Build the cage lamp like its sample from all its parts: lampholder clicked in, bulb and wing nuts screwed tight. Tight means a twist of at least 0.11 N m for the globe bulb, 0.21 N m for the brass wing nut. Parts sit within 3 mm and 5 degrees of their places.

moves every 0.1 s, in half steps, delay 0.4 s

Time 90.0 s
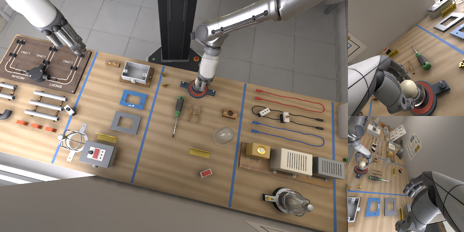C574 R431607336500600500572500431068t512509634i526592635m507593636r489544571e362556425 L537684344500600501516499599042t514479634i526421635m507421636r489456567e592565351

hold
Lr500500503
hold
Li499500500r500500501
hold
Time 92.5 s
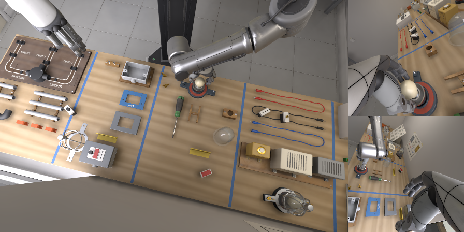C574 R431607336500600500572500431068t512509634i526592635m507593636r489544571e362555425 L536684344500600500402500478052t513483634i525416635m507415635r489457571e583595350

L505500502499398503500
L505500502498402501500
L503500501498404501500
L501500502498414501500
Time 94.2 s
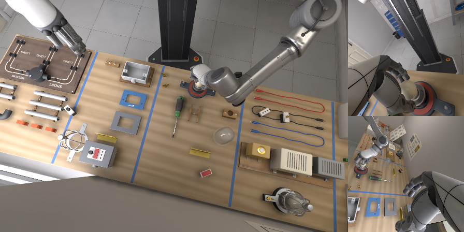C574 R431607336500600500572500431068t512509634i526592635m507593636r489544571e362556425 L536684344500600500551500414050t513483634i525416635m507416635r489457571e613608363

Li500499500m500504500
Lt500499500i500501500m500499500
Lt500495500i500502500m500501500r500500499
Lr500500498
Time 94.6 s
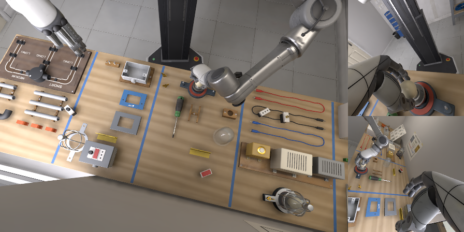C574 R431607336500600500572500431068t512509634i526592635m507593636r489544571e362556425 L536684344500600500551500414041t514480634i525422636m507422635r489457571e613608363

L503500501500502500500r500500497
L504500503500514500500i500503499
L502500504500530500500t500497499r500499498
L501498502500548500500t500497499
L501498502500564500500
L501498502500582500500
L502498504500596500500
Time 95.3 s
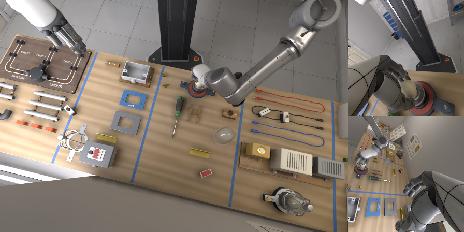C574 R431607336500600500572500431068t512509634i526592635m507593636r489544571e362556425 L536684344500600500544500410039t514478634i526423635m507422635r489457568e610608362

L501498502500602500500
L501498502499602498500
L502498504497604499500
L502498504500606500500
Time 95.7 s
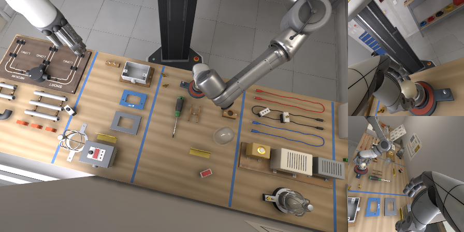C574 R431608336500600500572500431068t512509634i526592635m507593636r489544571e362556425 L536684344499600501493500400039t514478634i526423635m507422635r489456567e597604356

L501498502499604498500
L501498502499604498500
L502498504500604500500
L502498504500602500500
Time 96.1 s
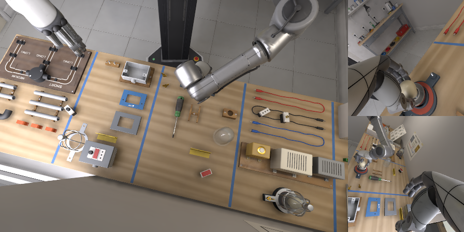C574 R431608336500600500572500431068t512509634i526592635m507593636r489544571e362556425 L536684344499600500425500434039t514478634i526423635m507422635r489456567e585597351

L502498504498596501500e486448493
L504498503498590501500
L504498503500582500500
L502498504500576500500
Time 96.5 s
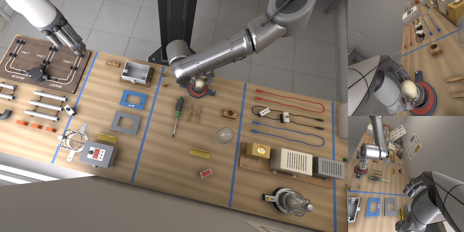C574 R431607336500600500572500431068t512509634i526592635m507593636r489544571e362556425 L536684344500600501400500506039t514478634i526423635m507422635r489456567e580587349

L502498504500572500500
L502498504500570500500
L504498503500568500500
L504498503499566503500
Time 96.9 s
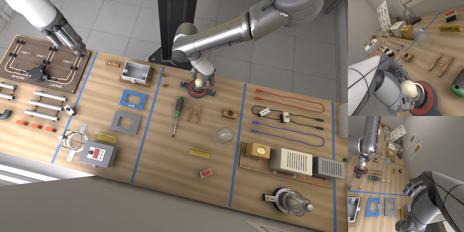C574 R431607336500600500572500431068t512509634i526592635m507593636r489544571e362556425 L536684344500600501425500566039t514478634i526423635m507422635r489456567e580578349

L504498503499564503500
L504498503501560502500
L504498503500550500500
L502496504500536500500i499502500
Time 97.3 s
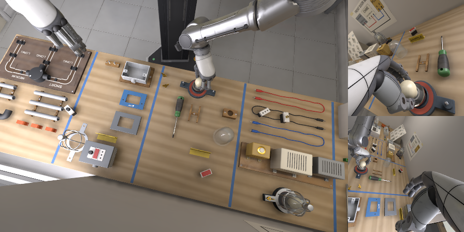C574 R431607336500600500572500431068t512509634i526592635m507593636r489544571e362556425 L536684344501600500470500595039t514478634i526423635m507422635r489456567e584570349

L501498502501520502500t500499500i500501500
L501498502t500501500i500501500m500499500
Li500499500
Lt500501500
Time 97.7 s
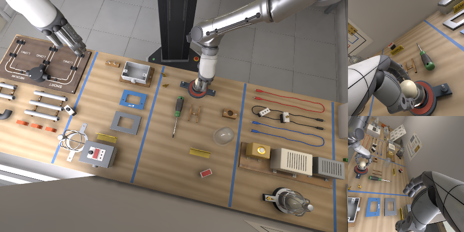C574 R431607336500600500572500431068t512509634i526592635m507593636r489544571e362556425 L536684344501600500511500599039t514478634i526422635m507422635r489456567e588565350

Lt500501500i500499500m500499500
Lt499503500i500497500m500497500
Lt499504500i500496500m500496500
Li500496500m500495500r500500501
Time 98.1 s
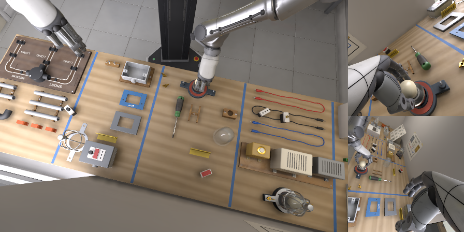C574 R431607336500600500572500431068t512509634i526592635m507593636r489544571e362556425 L536684344500600501517499599042t514479634i526421635m507421635r489456567e589564351

Li500497500m500497500r500501503
hold
hold
Lr500500501
Lr500500501
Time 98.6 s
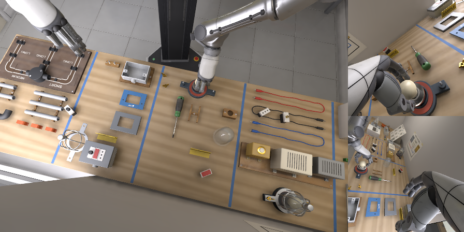C574 R431607336500600500572500431068t512509634i526592635m507593636r489544571e362556425 L536684344500600501516499599050t513483634i526417635m507416636r489456568e589564351

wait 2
L504498503500486500500
L503498501500468500500
L501498502500450500500e472524493
L501498502499434498500
L501498502499418498500
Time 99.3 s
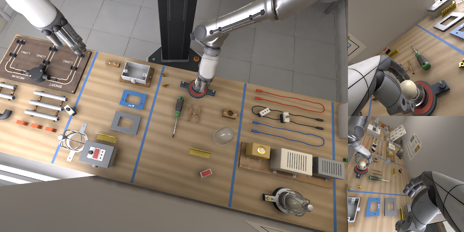C574 R431607336500600500572500431068t512509634i526592635m507593636r489544571e362556425 L536684344500600501512499599051t513483634i526416635m507415636r489457571e589565351

L501498502500404500500
L501498502500398500500
L504498503499396498500
L502498504499394498500
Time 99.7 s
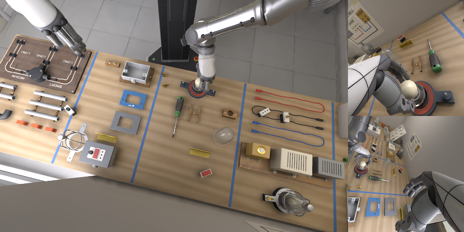C574 R430607336500600500572500431068t512509634i526592635m507593636r489544571e362556425 L536684344500600500465500594051t513483634i526416635m507415636r489457571e583571349

L501498502500394500500
L501498502500396500500
L504498503500396500500
L504498503500396500500
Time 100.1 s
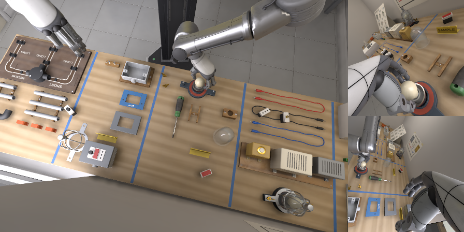C574 R431607336500600500572500431068t512509634i526592635m507593636r489544571e362556425 L536684344500600500409500541051t513483634i526416635m507415636r489457571e580583349

L503498501501396502500
L503498501501398502500
L503500501500398500500
L503500501498396501500
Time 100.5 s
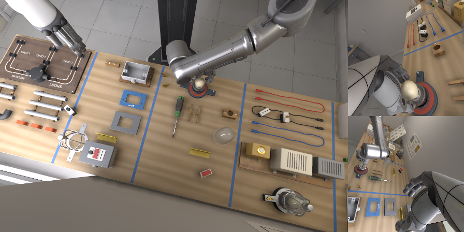C574 R431607336500600500572500431068t512509634i526592635m507593636r489544571e362556425 L536683344501600500407501462051t513483634i526416635m507415636r489457571e583594350

L504498503498396501500
L504496503498396501500e571522528
L503498501498396501500
L503498501499398503500
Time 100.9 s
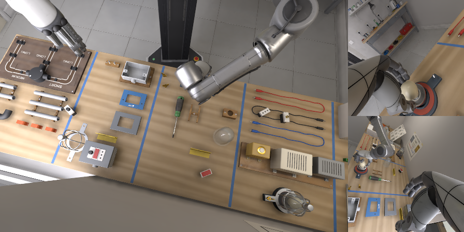C574 R431607336500600500572500431068t512509634i526592635m507593636r489544571e362556425 L536683344501600501462501408051t513483634i526416635m507415636r489457571e593603354

L504498503499400503500
L504498503498412501500
L502498504498426501500
L499496503497444504500
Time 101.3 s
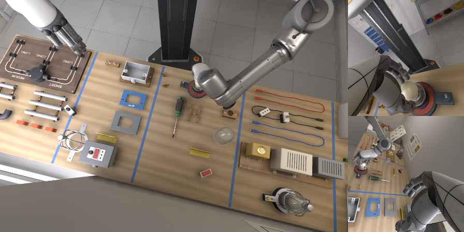C574 R431607336500600500572500431068t512509634i526592635m507593636r489544571e362555425 L536683344501600501539500408051t513483634i526416635m507415636r489457571e609607361

L501498502497462504500
L502500504498480501500
hold
L501498502
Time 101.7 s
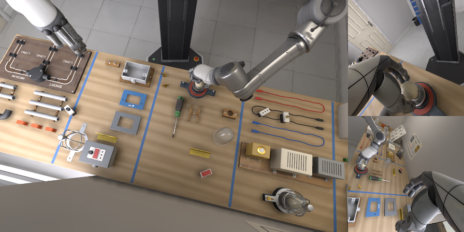C574 R431607336500600500572500431068t512509634i526592635m507593636r489544571e362555425 L536682344501600501583500444051t513483634i526416635m507415636r489457571e623608369

hold
Lt500498500i500502500m500502500
Lt501495500i500505500m500505500
Li500505500m500505500
Lt501495500i500505500m500505500
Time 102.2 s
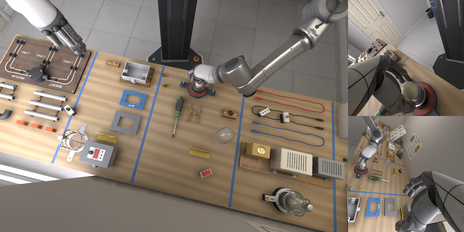C574 R431608336500600500572500431068t512509634i526592635m507593636r489544571e362555425 L536682344500600501587500451051t513483634i526416635m507415636r489457571e625608371

Lt501496500i500505500m500505500
Lt501496500i500505500m500505500
Lt501496500i500505500m500505500
Lt500499500i500501500m500501500
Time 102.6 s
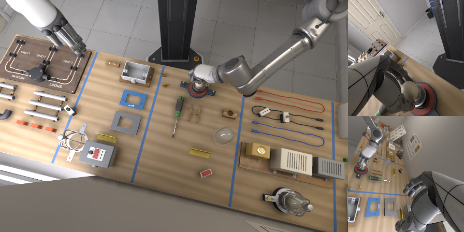C574 R431607336500600500572500431068t512509634i526592635m507593636r489544571e362555425 L536682344500600501587500451041t514479634i526421635m507421636r489457571e625608371

L504500503500502500500t500498499i499501499m500501499r500500499
L504500503500514500500r500500497
L503500501500532500500
L501500502500550500500t500498500i500502500
L501498502500566500500r500499499
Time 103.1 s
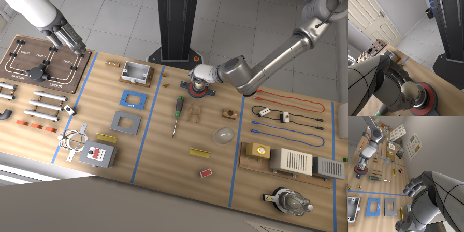C574 R431607336500600500572500431068t512509634i526592635m507593636r489544571e362555425 L536682344500600501587500451036t514477634i526424636m507424636r489457571e625608371

L501498502500582500500t500498500r500499499
L501500502500592500500t500498500
L501500502500600500500t500498500
L501500502499604498500
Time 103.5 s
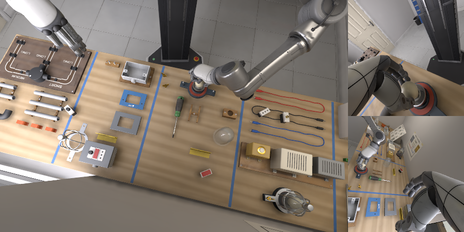C574 R431607336500600500572500431068t512509634i526592635m507593636r489544571e362555425 L536682344500600501569500428036t514476634i525424635m507423635r489457568e617608366

L501500502497606499500
L502498504497608499500
L502500504499608498500
L501500502499606498500
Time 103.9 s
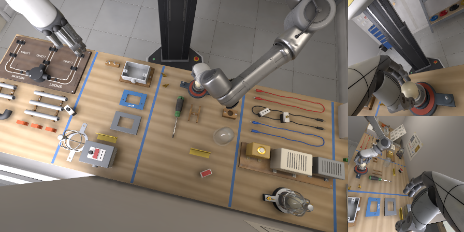C574 R431608336500600500572500431068t512509634i526592635m507593636r489544571e362555425 L536682344499600501506501400036t514476634i526424635m507424635r489456567e600605357

L501500502499606498500
L501500502499604498500
L501500502500592500500
L502500504500578500500
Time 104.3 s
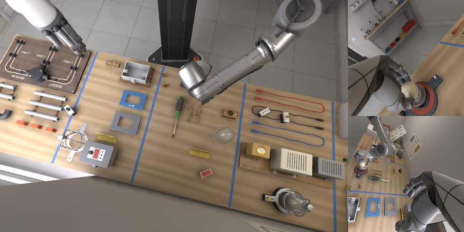C574 R431608336500600500572500431068t512509634i526592635m507593636r489544571e362555425 L536683344499600501432500427036t514477634i526424635m507424635r489456567e587598352

L504498503498560501500
L502498504498540501500
L501500502500520500500
hold
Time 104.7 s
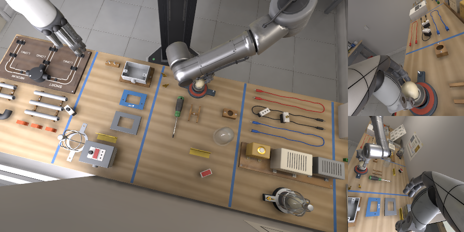C574 R431607336500600500572500431068t512509634i526592635m507593636r489544571e362555425 L536683344500600501400500490036t514476634i526424635m507424635r489456567e581589349

hold
Lt500496499i500502500m500502500
Lt500491498i500504499m500504499r500500498
Lt500489498i500506499m500505499r500500497
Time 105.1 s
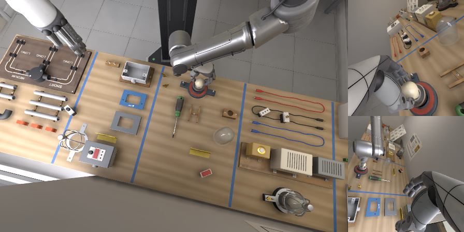C574 R431607336500600500572500431068t512509634i526592635m507593636r489544571e362556425 L536683344500600501401500517036t514477634i526424635m507424635r489456567e581587349

L504502503t500489498
Lt500489498i499506499m500505499r500499497
L501504502500502500500t500489498i499506499r500499497
L501504502500508500500t500489498
L504502503500516500500t500489498r500499498
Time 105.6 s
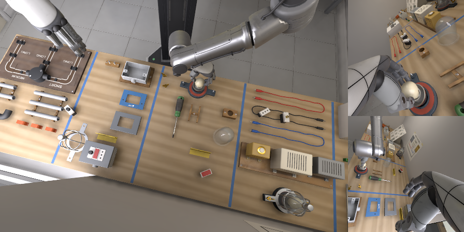C574 R431607336500600500572500431068t512509634i526592635m507593636r489544571e362556425 L536683344500600501401500516034t514475634i526425635m507425635r489456565e581587349

L504504503500528500500t500489498r500499498
L501504502500536500500t500489498
L501502502500538500500t500489498
L504502503498538501500t500489498
L501504502499540503500t500489498
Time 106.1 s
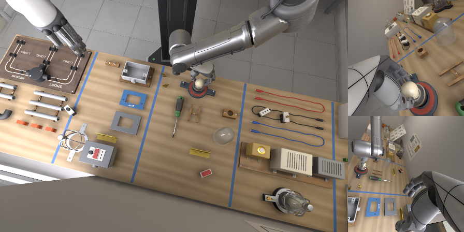C574 R431607336500600500572500431068t512509634i526592635m507593636r489544571e362556425 L536683344500600501403500525034t514476634i526425635m507425635r489454561e581585349

L501504502500540500500t500489498
L502502504500540500500t500489498
L501502502500538500500t500489498
L503502501500532500500t500489498
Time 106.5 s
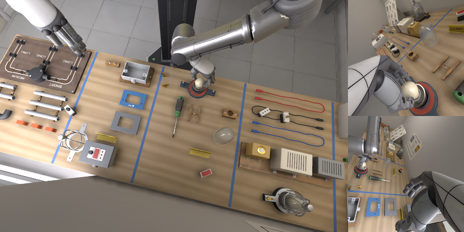C574 R431607336500600500572500431068t512509634i526592635m507593636r489544571e362556425 L536683344500600500414500551034t514475634i526425635m507425635r489454560e581581349

L501502502501524502500t499489498
L501502502501514502500t499489498
Lt499489498
Lt499489498
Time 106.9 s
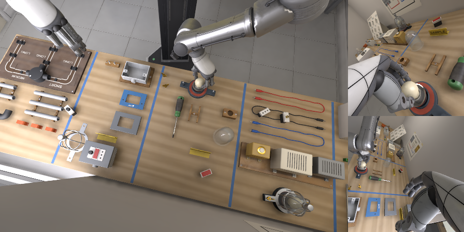C574 R431607336500600500572500431068t512509634i526592635m507593636r489544571e362556425 L536683344501600500431500573034t514475634i526425636m506425635r489454560e582577349

Lt499489498
L501504502500502500500t499489498
L501504502500508500500t499489498
L501502502500514500500t499489498
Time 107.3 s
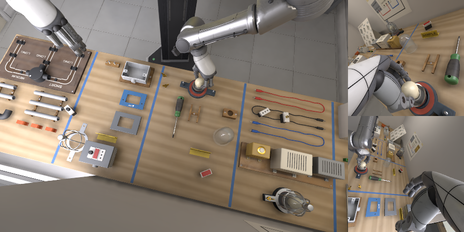C574 R431607336500600500572500431068t512509634i526592635m507593636r489544571e362556425 L536683344500600501437500578034t514475634i526425636m506426635r489454560e582576349

L501502502500524500500t499489498i499507498
L501504502500530500500t499489498
L501502502501534502500t499489498
L501502502501534502500t499489498
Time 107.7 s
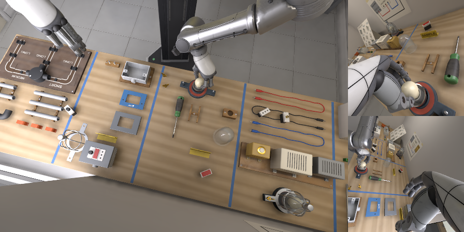C574 R431607336500600500572500431068t512509634i526592635m507593636r489544571e362556425 L536683344500600501440500580034t514475634i526425636m506426635r489454560e582576349

L502504504498534501500t499489498
L502502504498534501500t499489498i500506499
L501502502501528502500t499489498e505482502
L501504502501520502500t498489498
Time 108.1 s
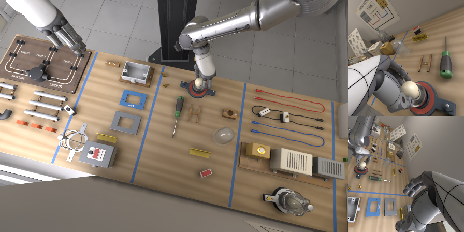C574 R431607336500600500572500431068t512509634i526592635m507593636r489544571e362556425 L536683344500600501458499591033t514475634i525425635m506426635r489454560e584572349

L501502502500512500500t498489498
Lt498489498
Lt498489498
Lt498489498
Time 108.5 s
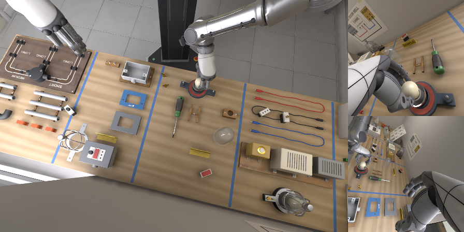C574 R431607336500600500572500431068t512509634i526592635m507593636r489544571e362556425 L537683344500600500478500598033t514475634i526425635m506426635r489454560e586569350

Lt498489498
L501504502500508500500t498489497
L501504502500518500500t498489497
L501502502501528502500t498489498
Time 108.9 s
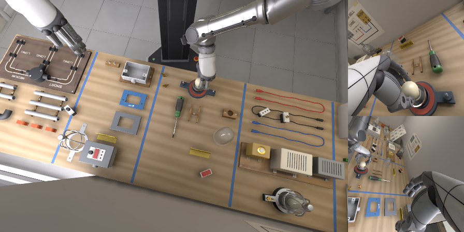C574 R431607336500600500572500431068t512509634i526592635m507593636r489544571e362556425 L537683344500600500481500598033t514475634i526425635m506426635r489454560e586568350

L499502503501534502500t498489498m501503500
L502502504500538500500t498489498
L502502504500538500500t498489498
L500504504501532502500t498489498m500503499
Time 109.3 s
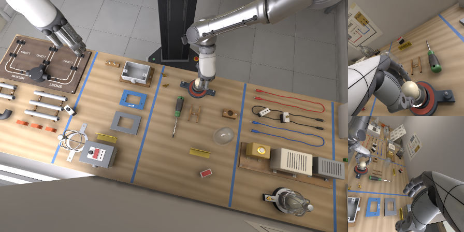C574 R431607336500600500572500431068t512509634i526592635m507593636r489544571e362556425 L537683344501600500489500599033t514475634i526425635m506426635r489454560e587567350

L500504504501524502500t498489498
Lt498489498
Lt498490498
Lt497490498i499507499
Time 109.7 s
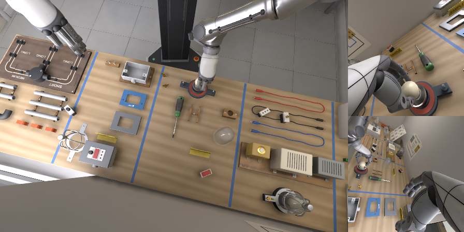C574 R431607336500600500572500431068t512509634i526592635m507593636r489544571e362556425 L536683344501600500515500599033t514475634i526425635m507426635r489454560e590563351

Lt497490498
Lt498492498i499505499
Lt499497500i500502500m500501500
L502504504500502500500t500501500i500499500m500499500
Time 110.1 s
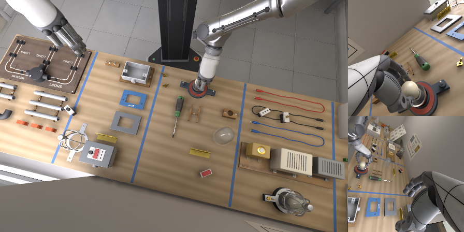C574 R431607336500600500572500431068t512509634i526592635m507593636r489544571e362556425 L536683344500600500522499598033t514475634i526425635m506426635r489454560e591563351

hold
Lt500501500i500499500m500499500
Lt500501500i500499500m500499500
Lt500503500i500497500m500497500
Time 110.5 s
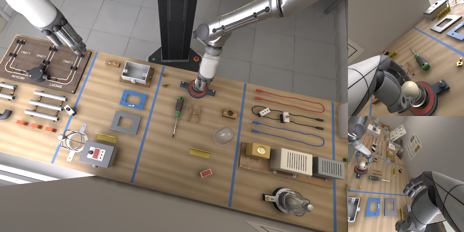C574 R431607336500600500572500431068t512509634i526592635m507593636r489544571e362556425 L536683344500600500522500597035t514476634i526424636m506425635r489454560e591563351

L502500504t499507500i500493500m500491500r500501503
Lt499509500i500490500m501487500r500501506
Lt499506500i500493500m501490500r500501506
Lm501497500r500501506
Lr500501505
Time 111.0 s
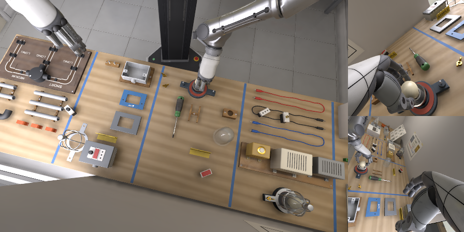C574 R431607336500600500572500431068t512509634i526592635m507593636r489544571e362556425 L536683344500600500523499597040t514478634i526421636m506422635r489454560e591563351

Lr500501504
hold
Lr500501501
hold
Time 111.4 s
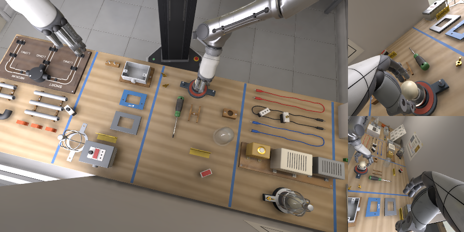C574 R431607336500600500572500431068t512509634i526592635m507593636r489544571e362555425 L536683344500600501523499597057t513485634i526413636m507412635r489455568e591563351

hold
L504482498t499503500i500496500m500496500
L506464490t499507500i500493500m500493500
L519452466500496500500t498510500i500490500m500490500
L533450440500490500500t498511500i500489500m500489500
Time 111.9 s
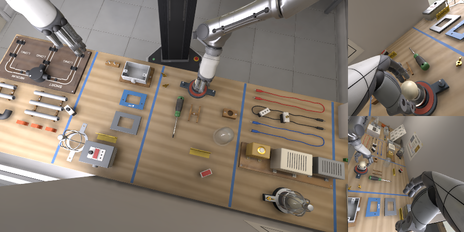C574 R431607336500600500572500431068t512509634i526592635m507593636r489544571e362555425 L536683344500600501523499597056t513486634i526413636m507413635r489457571e591563351

L546462411500488500500t498511500i499489500m500489500e542462522
L555476394500486500500t498511500i499489500m500489500
L560484385501486502500m500492500e526488512
L560486385498486501500e523502507
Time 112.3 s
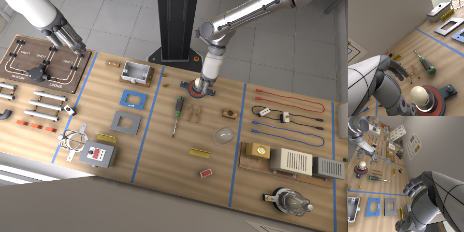C574 R431607336500600500572500431068t512509634i526592635m507593636r489544571e362555425 L540674336500600500520499598076t511495634i526403636m507403635r489457571e594553354

L560486385498484501500e524516504
L560488389498484501500e518524500
L554490399498486501500e517532499
L548490410497488499500e511536495
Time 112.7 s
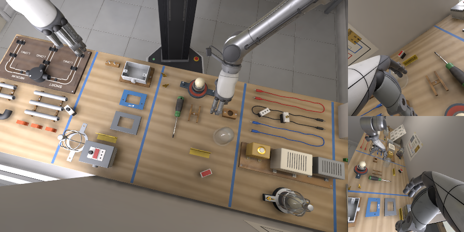C574 R431607336500600500572500431068t512509634i526592635m507593636r489544571e362556425 L552670311500600501509499600098t509506634i525392636m507392635r489457571e602550357

L538494435497492499500e512536497
L523496460498494501500e515534499
L514498482e511526499
hold
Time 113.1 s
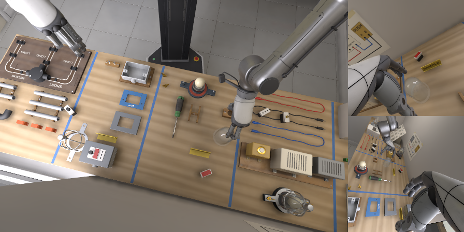C574 R431607336500600500572500431068t512509634i526592635m507593636r489544571e362555425 L563668288500600501498499600098t509506634i525392636m507391635r489457571e605555357

hold
L499498503
L499500503
L490516503
